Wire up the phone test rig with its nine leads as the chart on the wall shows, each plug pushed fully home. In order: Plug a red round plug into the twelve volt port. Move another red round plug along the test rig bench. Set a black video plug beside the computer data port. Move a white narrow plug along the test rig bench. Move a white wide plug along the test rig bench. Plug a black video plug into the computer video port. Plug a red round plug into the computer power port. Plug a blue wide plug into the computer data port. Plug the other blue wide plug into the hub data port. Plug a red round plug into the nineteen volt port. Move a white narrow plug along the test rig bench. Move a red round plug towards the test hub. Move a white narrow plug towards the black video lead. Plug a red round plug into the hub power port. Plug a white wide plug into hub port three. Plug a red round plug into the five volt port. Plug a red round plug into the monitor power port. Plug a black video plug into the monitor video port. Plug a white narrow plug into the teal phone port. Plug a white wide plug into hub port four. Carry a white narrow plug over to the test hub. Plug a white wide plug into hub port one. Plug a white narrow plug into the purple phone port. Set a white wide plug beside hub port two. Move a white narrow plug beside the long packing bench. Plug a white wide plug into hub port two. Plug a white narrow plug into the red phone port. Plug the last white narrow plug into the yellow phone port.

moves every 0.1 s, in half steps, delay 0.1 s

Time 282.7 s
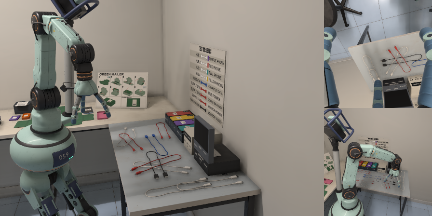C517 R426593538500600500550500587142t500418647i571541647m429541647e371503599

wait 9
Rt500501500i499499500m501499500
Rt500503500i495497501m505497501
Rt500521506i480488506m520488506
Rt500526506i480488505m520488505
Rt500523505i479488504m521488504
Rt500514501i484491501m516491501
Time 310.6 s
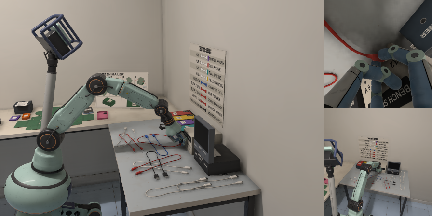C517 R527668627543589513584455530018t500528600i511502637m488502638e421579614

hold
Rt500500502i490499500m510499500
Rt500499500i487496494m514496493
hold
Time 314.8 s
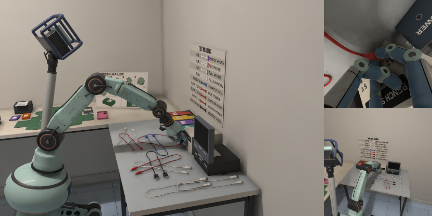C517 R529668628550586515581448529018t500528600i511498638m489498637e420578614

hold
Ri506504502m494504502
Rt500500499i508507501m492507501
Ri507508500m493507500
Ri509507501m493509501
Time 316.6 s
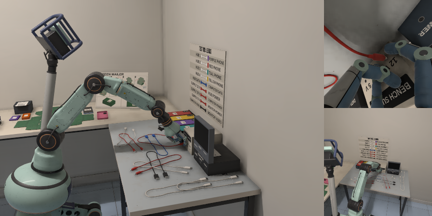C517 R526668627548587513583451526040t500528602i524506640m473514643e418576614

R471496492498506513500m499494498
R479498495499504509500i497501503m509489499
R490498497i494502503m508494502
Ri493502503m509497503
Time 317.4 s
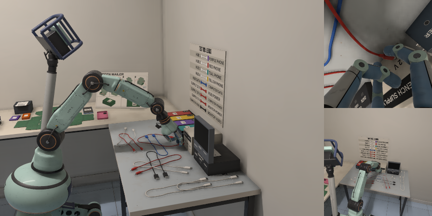C517 R521667625541591510588458523032t500528602i518510646m480511646e416575614

Ri491495499m509495499
Ri490494498m511494498
hold
Rm506497498
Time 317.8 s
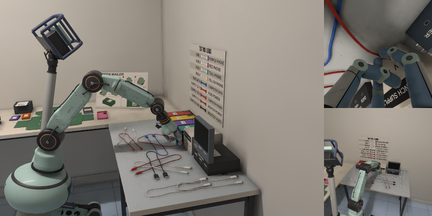C517 R521667625541591510588458523015t500528602i508504646m492504646e416575614

hold
hold
Ri497499498
Rt500500498
hold
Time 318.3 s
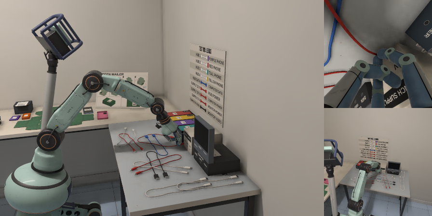C517 R521667625541591510588458523013t500528601i507504646m493504646e417575614

hold
R502500501
R504500501
R509502501t500500501
R509502501i495499498
R510502503t500500502i492500497
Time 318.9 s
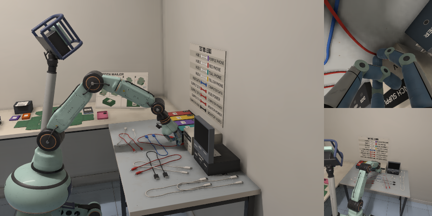C517 R522667625541591510588458523012t500528601i507501645m494501645e417576614

R510502503i489502497m505502499
R512500504i487506497m508505499
R515500503t500500498i487508497m511508498
R518500503i489510497m513508497
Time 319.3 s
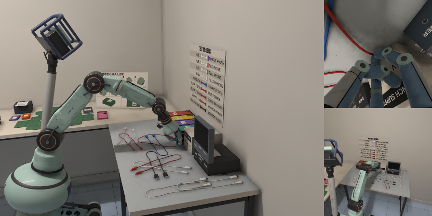C517 R523667626540591510588458523011t500528603i504497644m492498645e419577614

R500502500500500500500i491511497m514508495
Ri493512498m514508495
hold
Rt500500501i498503500m504502498
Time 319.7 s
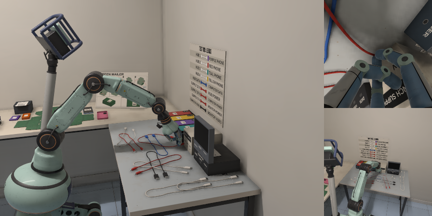C517 R522667625540591510588459523010t500528600i505501644m494501645e418576614

Ri496504500m505503498
Rt500500502i494506500m507504497
R504502501i492508500m509506497
R501502498501500498500i491510500m511507497
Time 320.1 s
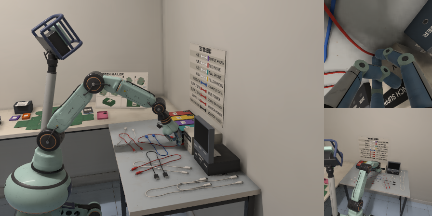C517 R522667625540591510588459523010t500528602i505500644m494501644e418576614

R498502499t500500498i491511499m513507496
hold
Ri498499498m502498499
Ri497497496
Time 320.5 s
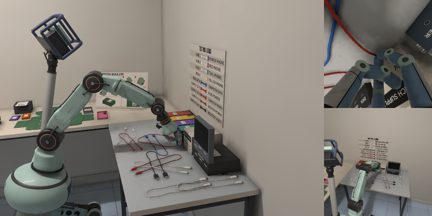C517 R521667625541591510588458523012t500528600i506503646m494504646e417575614

R504500501i497497495
Rt500500501i494499495m503499498
Ri508505500m492505500
Rt500500502i508505500
Ri507505499m493505499
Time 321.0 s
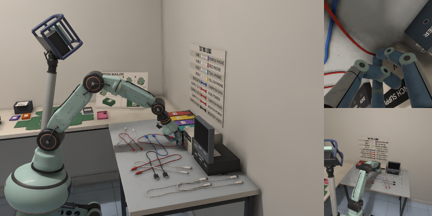C517 R522667625541591510588458523014t500528601i509502643m492503644e417575614

Ri507505499m493505499
Rt500500498i509506500m490506501
Ri513508503m487507502
Ri512508504m488507503
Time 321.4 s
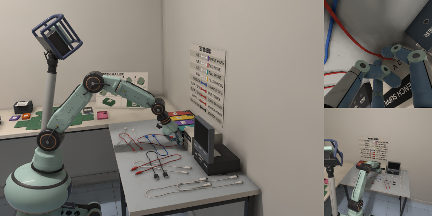C517 R522667625541591510588458523030t500528601i518509643m482510644e417576614

hold
Ri503503502
Rt500500501
Rm500501500
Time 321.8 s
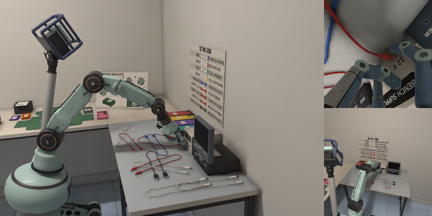C517 R522667625541591510588458523045t500528602i528516647m472516646e417576614

Rt500500502
hold
R497500500
R488500499
R484500498500502500500
R490500500
hold
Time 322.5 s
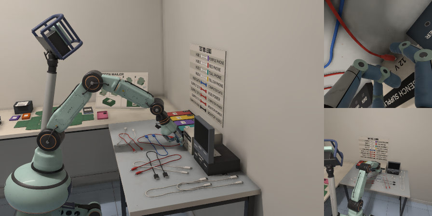C517 R520667625541591510588458522045t500528603i528516647m472516646e416574614

hold
hold
Ri491495502m508495502
hold
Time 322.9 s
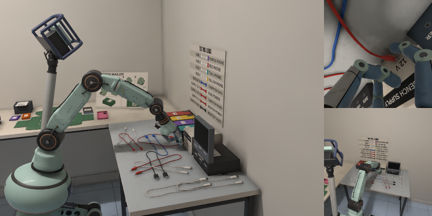C517 R520667625541591510588458522044t500528603i527515647m474515647e416574614

Ri490495500m509495501
Ri487493497m512493498
Ri487493496m513493497
Ri487493496m513493496
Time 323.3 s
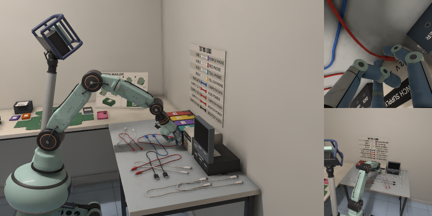C517 R520667625541591510588458522022t500528603i512507646m487508647e416574614

Ri490494497m511494496
Ri494496498
hold
Ri495498497
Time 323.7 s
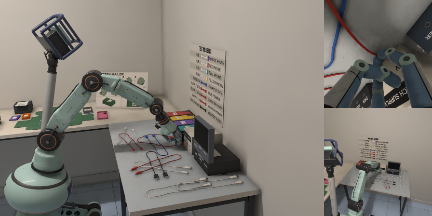C517 R520667625541591510588458522014t500528603i507503646m492504646e416574614

R498500499t500500498
hold
Rt500500498
R502500501
R506500502
R509500501t500500501
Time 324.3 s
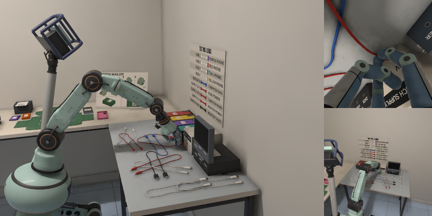C517 R520668625541591510588458522013t500528600i507503645m493503646e416575614

R510500503
R510500503t500500502
R510500503
R512500504m505501498
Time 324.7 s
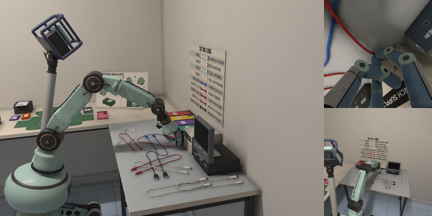C517 R522668626541591510588458522012t500528602i507499644m493499644e418576614

R512500504t500500498
R514500505
R515498503
R515498503
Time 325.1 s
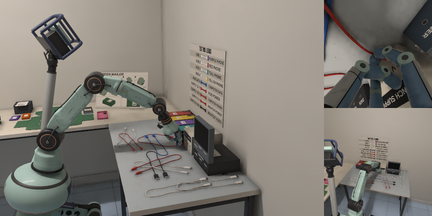C517 R523668626540591510588459522013t500528600i507496643m493496643e419577614

R515498503i493509499m507508499
R517498504t500500501i491511500m509511499
R517498504t500500502i491511500m509511499
R510500503m510510499
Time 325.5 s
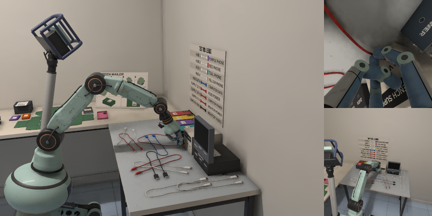C517 R525667627540591510588459522013t500528601i506496643m494496643e420578615

R502502501500500500500i490510499m511510498
R503502500i490510499m512509498
hold
hold
hold
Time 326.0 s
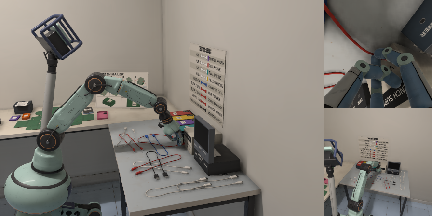C517 R524667626540591510589459522011t500528602i506498644m495498644e419577614

hold
R509500501501500496500t500500499i508504503m492504503
Ri508504500m492504500
Rt500500501i507505500m493505500
Rt500500501i506508500m494508500
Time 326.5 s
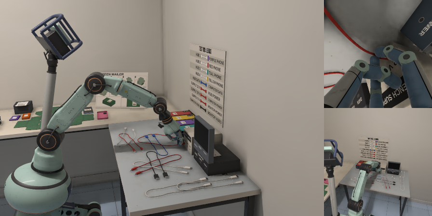C517 R525667627541591510588458522018t500528602i512499643m489500644e419577615

Ri506511500m494509500
Ri507512501m490509502
Rt500500498i508507503m493504503
Ri503502503m497502503
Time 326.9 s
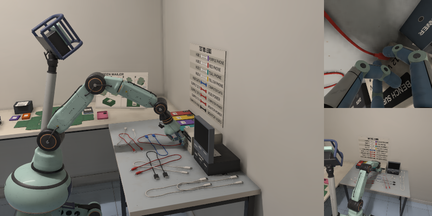C517 R525667627541591510588457522033t500528602i519511645m480510645e419577614

Ri500499502m501500501
Ri497499501m502500500
Ri498499500
Rt500500501
R498496499t500489513i510506497m490507497
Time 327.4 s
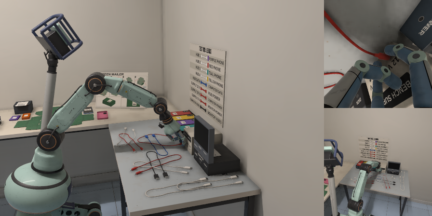C517 R525667627541591510588457522032t500528600i519511647m481510647e419577614

R494476498t500463529i509506486m491506486
R485456494500506500500t500453529
R466450476500530503500i502501491m499501491
R447458457500556507500t500482505i495497497m506497497
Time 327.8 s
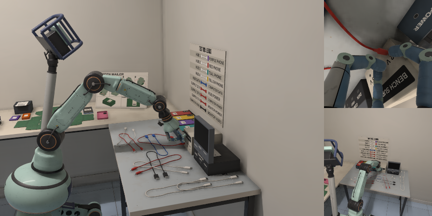C517 R522661625542591508589458518031t500489630i526515634m474515634e414573614

R441476448500570507500i495497499m505497499
R442492444498576506500t500497500i495497500m505497500
R445500443500578507500t500501500i500500499m501500500
R448502446501580506500t500501500i497498500m503499500
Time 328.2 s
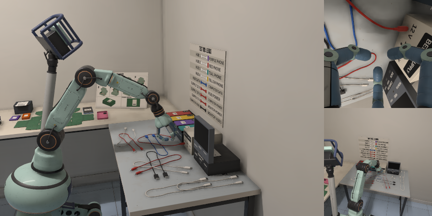C517 R510657613537592488588461471031t500478632i521512633m479512633e406567614

R449504447501582506500
R450504450503582507500t500499500
R453504449504584505500
R454502450504584505500
